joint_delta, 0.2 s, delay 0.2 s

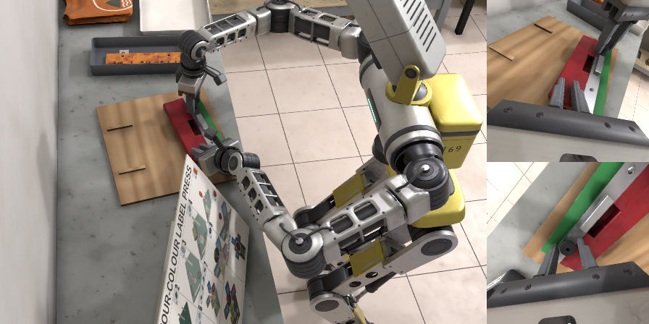R joints 77 46 -73 83 -100 96 -122, 512 -272 52, 0 0 -100, 38 92 1, 36. L joints 72 23 -90 97 -138 31 36, 507 -102 49, 46 -71 -52, -84 -54 0, 14. Torso joints 324. Base. Camera 577 995 1314, -11 -63 -77, -99 11 5

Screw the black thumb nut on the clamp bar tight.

R511500483498506494123500 L500496492492506504496500 B500500500
